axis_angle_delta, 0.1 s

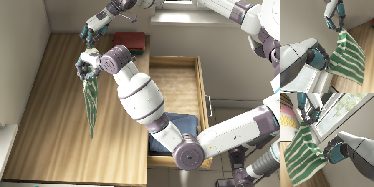R 888 -162 621, 35 0 -94, 77 57 29, 0, tips 24 55 151, 34 68 154, 6 65 152. L 888 55 619, 35 -1 -94, -63 74 -24, 0, tips 21 -56 150, 29 -68 154, 6 -64 152. Base. Camera 682 1061 1618, -1 -67 -74, -100 1 1

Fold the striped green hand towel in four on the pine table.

right position: 0.0 0.0 0.0; thumb: 0.1 2.3 -1.1; index: -0.5 -2.0 -0.9; middle: 0.0 -0.4 -0.3
left position: 0.0 0.0 0.0; thumb: 0.4 -2.2 -1.0; index: 0.0 1.9 -0.8; middle: 0.0 0.5 -0.3
base: 0.0 0.0 0.0
